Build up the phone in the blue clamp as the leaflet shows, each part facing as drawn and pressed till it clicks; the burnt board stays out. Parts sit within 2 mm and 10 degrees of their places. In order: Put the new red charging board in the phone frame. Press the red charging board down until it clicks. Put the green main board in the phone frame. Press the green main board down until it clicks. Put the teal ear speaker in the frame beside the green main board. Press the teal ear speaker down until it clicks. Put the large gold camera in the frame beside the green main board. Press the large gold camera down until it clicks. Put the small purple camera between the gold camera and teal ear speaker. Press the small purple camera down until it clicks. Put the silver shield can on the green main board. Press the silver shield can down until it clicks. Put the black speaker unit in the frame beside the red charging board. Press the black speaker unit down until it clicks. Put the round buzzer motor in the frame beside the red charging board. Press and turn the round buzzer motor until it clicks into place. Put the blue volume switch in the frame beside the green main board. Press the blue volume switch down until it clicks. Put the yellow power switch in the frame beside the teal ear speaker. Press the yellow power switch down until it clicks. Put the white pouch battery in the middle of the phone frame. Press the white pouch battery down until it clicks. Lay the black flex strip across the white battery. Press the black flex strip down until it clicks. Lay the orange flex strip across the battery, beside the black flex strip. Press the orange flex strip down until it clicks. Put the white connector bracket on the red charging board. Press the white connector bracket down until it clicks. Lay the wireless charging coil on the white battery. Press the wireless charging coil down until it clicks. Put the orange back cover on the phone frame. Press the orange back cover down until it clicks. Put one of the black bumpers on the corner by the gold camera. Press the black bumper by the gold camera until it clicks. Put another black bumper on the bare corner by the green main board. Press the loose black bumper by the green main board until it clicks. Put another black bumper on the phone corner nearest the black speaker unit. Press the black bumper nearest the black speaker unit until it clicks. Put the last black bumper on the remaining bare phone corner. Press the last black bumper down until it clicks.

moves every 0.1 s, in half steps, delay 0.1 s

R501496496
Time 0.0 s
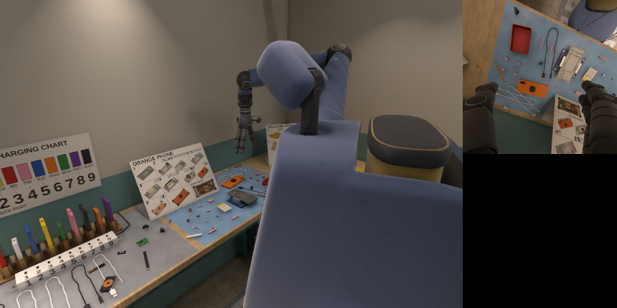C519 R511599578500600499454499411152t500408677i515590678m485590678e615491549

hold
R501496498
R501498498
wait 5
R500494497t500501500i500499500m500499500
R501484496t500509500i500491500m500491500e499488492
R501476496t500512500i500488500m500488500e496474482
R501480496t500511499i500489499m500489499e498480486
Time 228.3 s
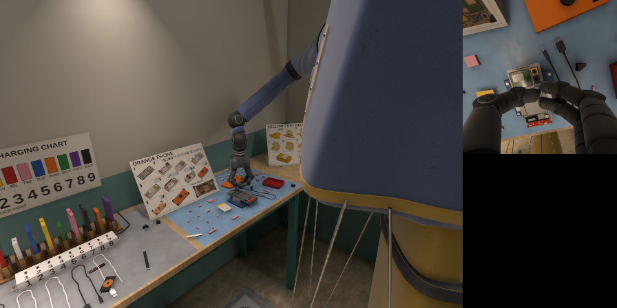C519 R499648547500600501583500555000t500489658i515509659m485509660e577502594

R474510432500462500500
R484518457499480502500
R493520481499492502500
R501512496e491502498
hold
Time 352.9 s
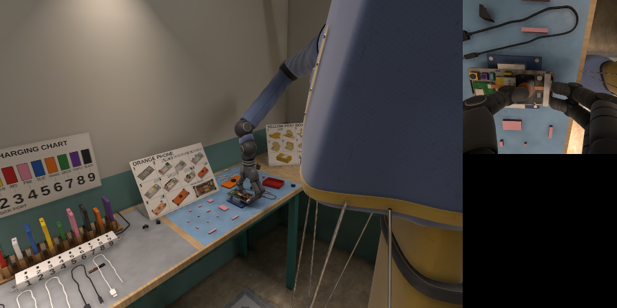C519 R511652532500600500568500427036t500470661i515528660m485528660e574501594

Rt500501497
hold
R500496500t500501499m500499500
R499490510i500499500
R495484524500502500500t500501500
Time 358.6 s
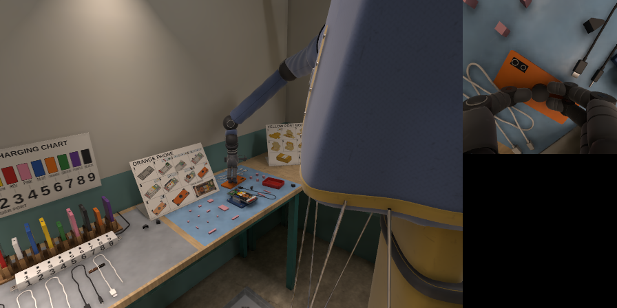C519 R491660595501600500486500401024t500475658i515521660m485522660e573501594

R505492488
R505484491
R504480493
R502484494
R501492496500498500500
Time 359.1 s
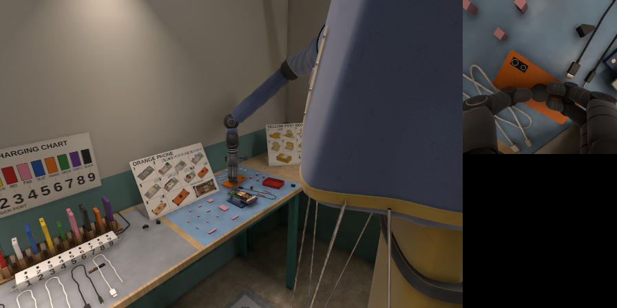C519 R492658593501600500486500401024t500475658i515521660m485522660e575500594

hold
hold
hold
hold
R504494493
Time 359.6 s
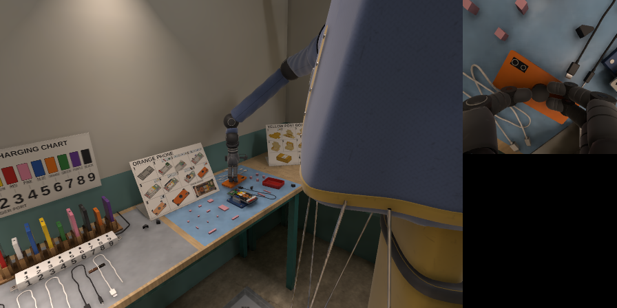C519 R492658593501600500487500401024t500475658i515521660m485522660e575500594

R508494485
R510492480
R511492478
R510490477
R510492477
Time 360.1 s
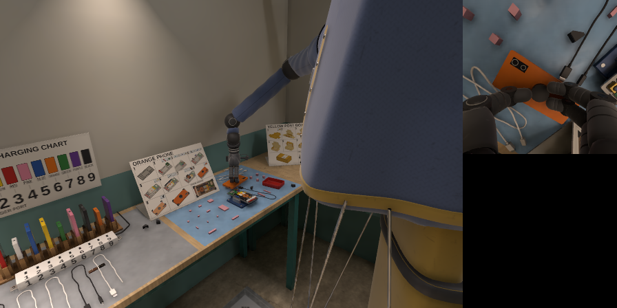C519 R494656589501600500487500401024t500475658i515521660m485522660e577499594

R509492484
hold
R501496498
hold
hold
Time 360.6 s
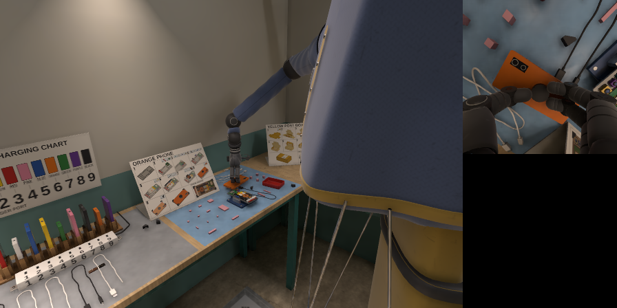C519 R495656587501600500487500401024t500475658i515521660m485522660e578499594

R504494493
R505492488
R505492486
R505492486t500504499i500496497
hold
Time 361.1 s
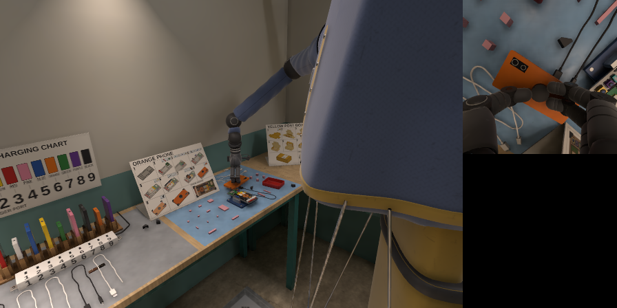C519 R496655585501600500487500401024t500475658i515521660m485522660e579499594

R502494494
hold
hold
R503486497
R502474494
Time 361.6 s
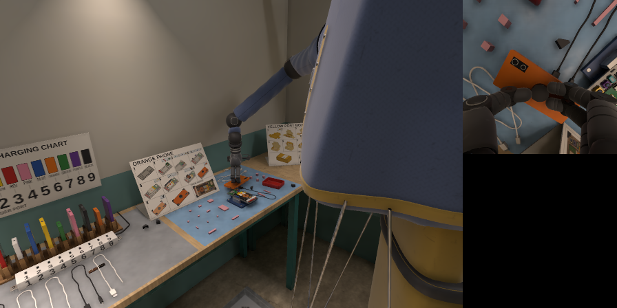C519 R496654585501600500487500401024t500475659i515521659m485521660e580499594

R503464484500488500500e504484501
R502460470500474500500
R502464449500460500500
R506476433500448500500t500506498i500495498m500495498
R507486426500438500500m500494498
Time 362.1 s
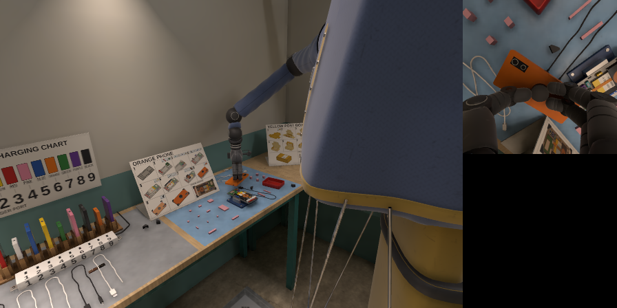C519 R497646575500600500514500401024t500475659i515521659m485521660e582495595

R508492424500432500500t500507497
R508494424500428500500i500494497
R506494423500428500500e474500499
R506494423498430499500m500493497
R505492425498432499500
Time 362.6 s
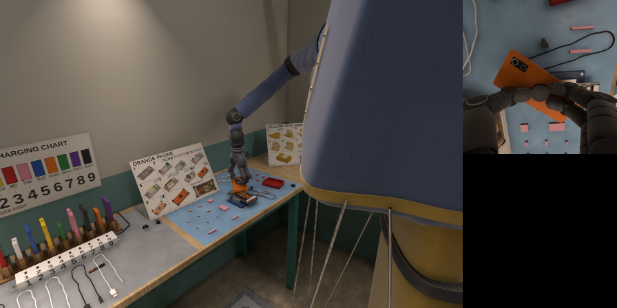C519 R498645556500600500570500429024t500475659i515521660m485521660e577495595

R506494423498434499500
R506496426500440500500
R506500433500454500500
R506504447500468500500e474504499
R505510464500482500500
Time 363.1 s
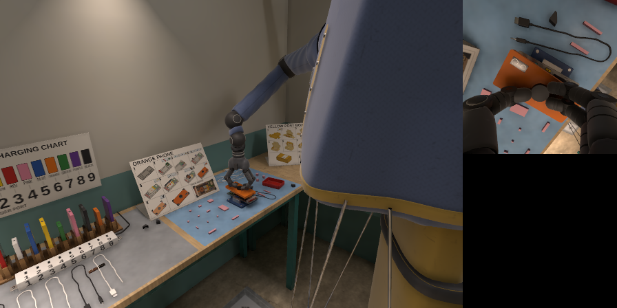C519 R500646539501600500595499469024t500475659i515521660m485521660e569497594

R502512483
hold
R503500497
hold
hold
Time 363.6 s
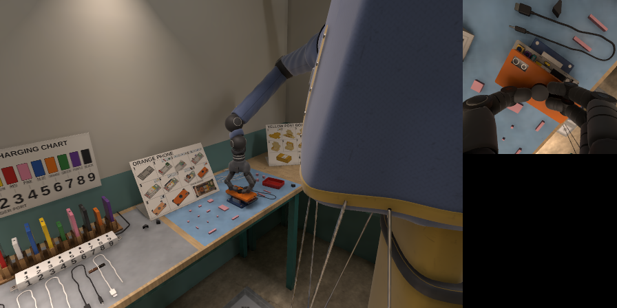C519 R500648537501600500596500472023t500475659i515521659m485521660e567498594

hold
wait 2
R507500514499498504500
R512504529498496509500
R513506527498496509500
R509506514498498509500
